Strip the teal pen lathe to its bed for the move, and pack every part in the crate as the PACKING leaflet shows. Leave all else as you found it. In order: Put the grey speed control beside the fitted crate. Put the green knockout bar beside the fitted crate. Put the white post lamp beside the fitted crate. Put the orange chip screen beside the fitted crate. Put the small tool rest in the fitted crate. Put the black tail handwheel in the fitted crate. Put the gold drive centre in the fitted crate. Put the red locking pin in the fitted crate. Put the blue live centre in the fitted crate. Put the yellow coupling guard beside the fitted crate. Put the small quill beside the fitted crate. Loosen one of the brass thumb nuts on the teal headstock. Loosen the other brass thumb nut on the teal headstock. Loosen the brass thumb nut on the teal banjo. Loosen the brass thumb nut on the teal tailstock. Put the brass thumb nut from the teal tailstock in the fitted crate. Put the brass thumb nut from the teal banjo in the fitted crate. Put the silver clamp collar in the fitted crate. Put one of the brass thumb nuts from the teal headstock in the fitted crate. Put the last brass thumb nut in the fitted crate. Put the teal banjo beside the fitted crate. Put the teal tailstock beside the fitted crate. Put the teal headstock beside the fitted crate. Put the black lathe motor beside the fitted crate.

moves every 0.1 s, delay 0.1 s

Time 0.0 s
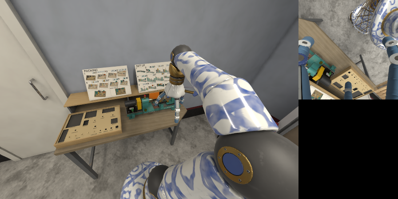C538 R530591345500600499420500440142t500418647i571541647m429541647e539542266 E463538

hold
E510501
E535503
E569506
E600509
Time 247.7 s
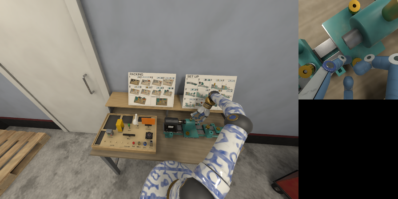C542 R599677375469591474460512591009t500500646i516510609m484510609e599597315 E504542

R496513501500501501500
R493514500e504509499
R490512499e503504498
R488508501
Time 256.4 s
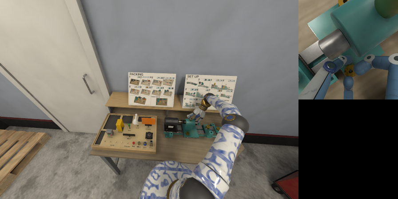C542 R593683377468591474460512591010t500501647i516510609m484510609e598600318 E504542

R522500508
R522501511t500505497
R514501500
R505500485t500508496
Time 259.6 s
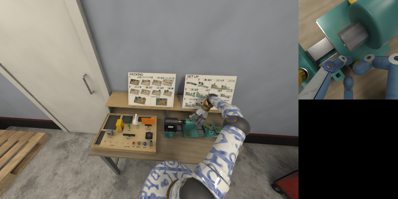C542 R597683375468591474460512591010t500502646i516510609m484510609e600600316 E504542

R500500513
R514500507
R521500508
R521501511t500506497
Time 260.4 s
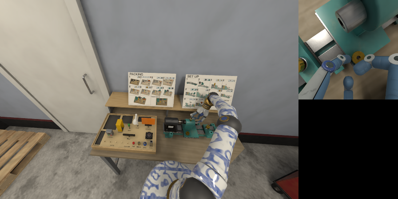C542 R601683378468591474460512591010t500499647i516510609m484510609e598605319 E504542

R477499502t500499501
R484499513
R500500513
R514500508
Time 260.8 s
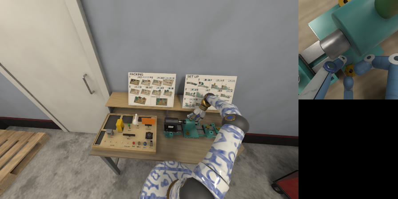C542 R593683377468591474460512591010t500501647i516510609m484510609e598600318 E504542

R522500508
R521501510
R514501500
R505500486t500508495
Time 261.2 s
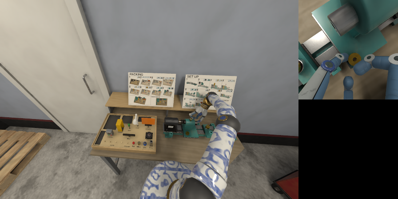C542 R600683380468591474460512591013t500494650i516510609m484510609e595607322 E504542

R491499481t500506496e516479479
R478499486t500501499
R477499501t500499501
R485499513
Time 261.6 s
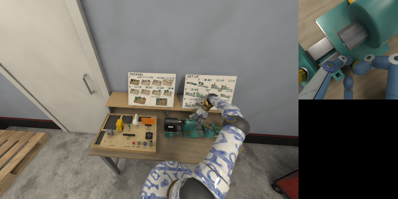C542 R597683375468591474460512591010t500502645i516510609m484510609e600600316 E504542

R500500513t500499501
R514500507
R522500508
R522501511t500506497
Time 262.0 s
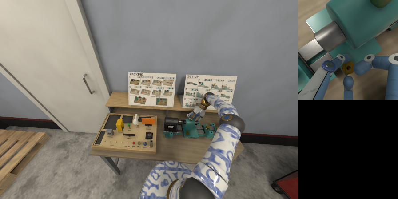C542 R596683379468591474460512591013t500495649i516510609m484510609e598603320 E504542

R514501500t500507496
R505500485t500508496
R491499480t500506497
R478499486t500501500
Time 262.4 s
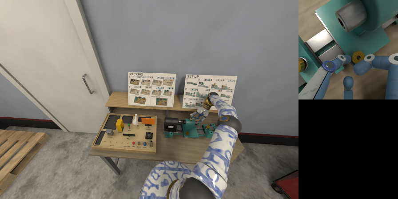C542 R601683378468591474460512591009t500500646i516510609m484510609e598605319 E504542

R476499502
R485499513t500498501
R500500513
R514500508
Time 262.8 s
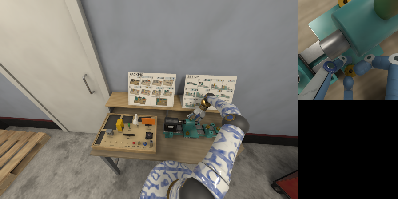C542 R594683377468591474460512591010t500501646i516510609m484510609e598600318 E504542

R522500508
R522501510
R514501500
R505500486t500508496
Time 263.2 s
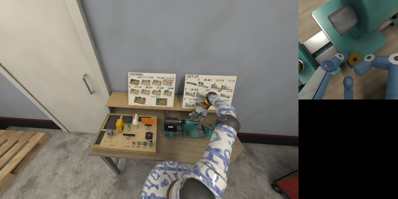C542 R600683380468591474460512591013t500494649i516510609m484510609e595607322 E504542

R491499480t500506497e516478479
R478499486t500501500e511480483
R476499501t500499501
R485498513t500498501
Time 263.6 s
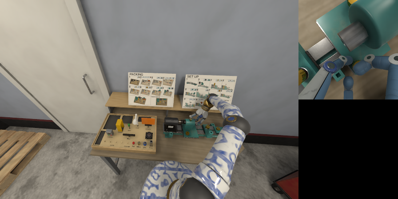C542 R596683375468591474460512591010t500502646i516510609m484510609e599599316 E504542

R501500514
R514500508
R521500508
R521501510t500506497
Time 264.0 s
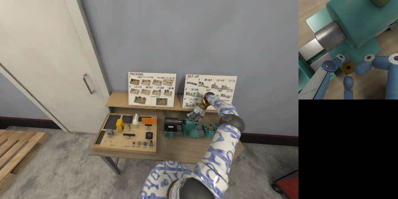C542 R597682379468591474460512591014t500493650i516510609m484510609e597605321 E504542

R514502500
R505500486t500508496
R491499481t500506497
R479499486t500501499
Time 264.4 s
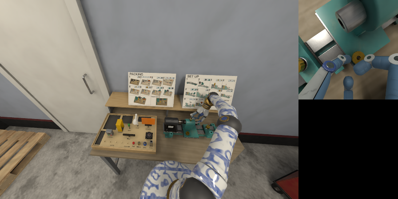C542 R601683378468591474460512591009t500500647i516510609m484510609e598605319 E504542

R477499501t500499501
R484499513t500498501
R500500513
R514500508
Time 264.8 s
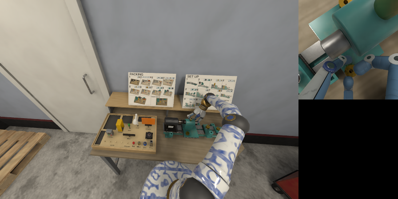C542 R594682377468591474460512591009t500500647i516510609m484510609e598600318 E504542

R522500508
R521501511
R514501500
R504500486t500508496
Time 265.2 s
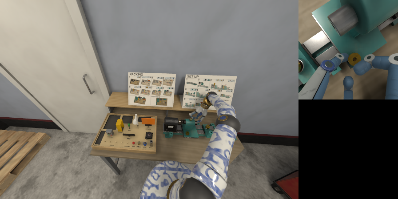C542 R600683381468591474460512591013t500494650i516510609m484510609e595607322 E504542

R485501485t500506497
R469503494t500501500e505483489
R474502499
hold
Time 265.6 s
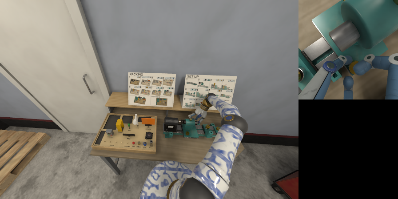C542 R595683376468591474460512591010t500501646i516510609m484510609e599601317 E504542

Rt500499500
hold
R500500501
R500498504
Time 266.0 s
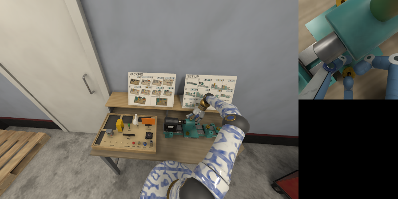C542 R592683376468591474460512591009t500500646i516510609m484510609e599600317 E504542

R501496507
R509497507
R518499505
R522500508
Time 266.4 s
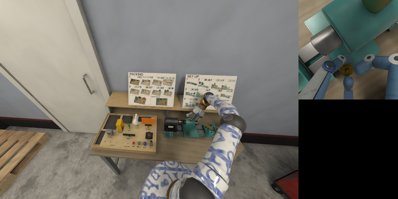C542 R594682378468591474460512591010t500498647i516510609m484510609e597602319 E504542

R522500511
R514501500
R505500485t500508496
R491499480t500506497
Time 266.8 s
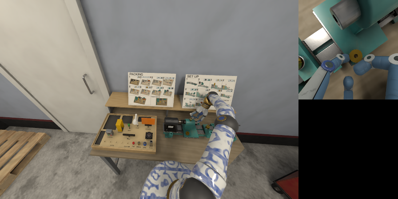C542 R601683380468591474460512591011t500497648i516510609m484510609e596607321 E504542

R478499486t500501500
R476499502
R485499513t500498501
R500500513
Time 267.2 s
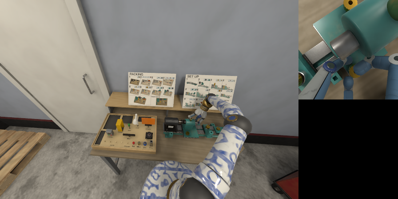C542 R595682375468591474460512591010t500501646i516510609m484510609e599599316 E504542

R514500508
R521500508
R523501510t500506497
R516501500t500508496
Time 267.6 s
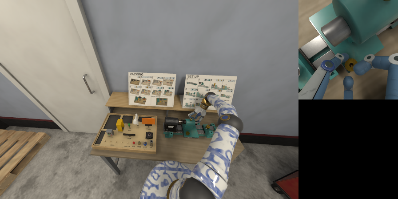C542 R598682380468591474460512591015t500492650i516510609m484510609e596604321 E504542

R505500486t500508496
R491498480t500505497e517478478
R478498486t500501500e511479483
R477499502t500499501
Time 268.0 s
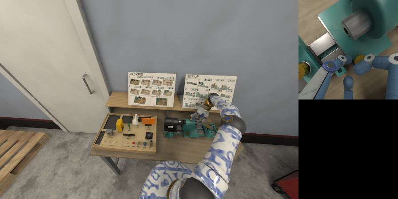C542 R598683375468591474460512591010t500502645i516510609m484510609e600600316 E504542

R484499514
R500500513
R514500507
R522500508
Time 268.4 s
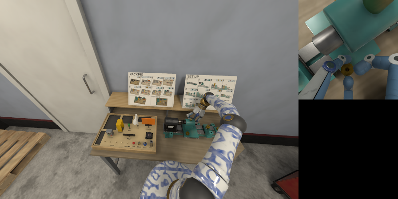C542 R594682378468591474460512591011t500498648i516510609m484510609e598602318 E504542

R523501511t500506497
R515501500t500508496
R505500485t500509495
R491499480t500506497
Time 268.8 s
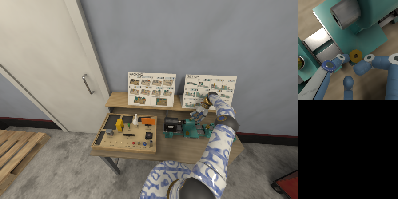C542 R601683379468591474460512591010t500499647i516510609m484510609e598605319 E504542

R479499487t500501500
R476499502t500498501
R484499513
R500500513
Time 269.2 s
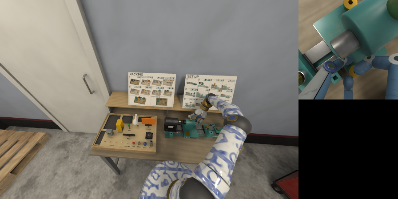C542 R595682375468591474460512591010t500501646i516510609m484510609e599599316 E504542

R514500507
R522500508
R523500511t500506497
R515501500t500508496
